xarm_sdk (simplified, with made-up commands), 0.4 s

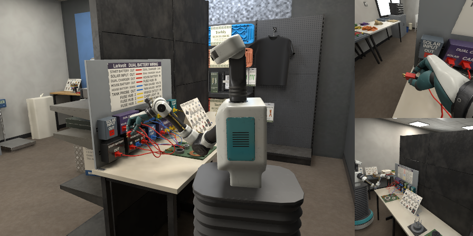R 562 -299 1083, 24 52 -82, 96 -27 11, 2, tips 15 35 124, 16 59 126, 7 45 62, -10 42 56, -22 42 51. Base. Camera 19 961 1453, 21 -95 -21, -98 -21 -2
arm.set_servo_cartesian([562.2, -298.7, 1083.3, 172.7, -34.0, 78.5])
arm.set_gripper_position(15)
arm.move_thumb(14.9, 35.4, 124.5)
arm.move_index(15.9, 58.7, 125.6)
arm.move_middle(6.5, 45.5, 62.3)
arm.move_ring(-10.4, 42.0, 56.1)
arm.move_little(-22.0, 41.8, 50.5)
base.move(0.0, 0.0, 0.0)

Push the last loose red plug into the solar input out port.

arm.set_servo_cartesian([598.7, -339.6, 1101.5, 182.5, -45.1, 52.7])
arm.set_gripper_position(4)
arm.move_thumb(19.2, 66.9, 110.4)
arm.move_index(21.8, 28.0, 110.4)
arm.move_middle(6.5, 45.5, 62.2)
arm.move_ring(-10.6, 42.2, 56.0)
arm.move_little(-21.6, 41.9, 50.4)
base.move(0.2, 0.0, 0.0)
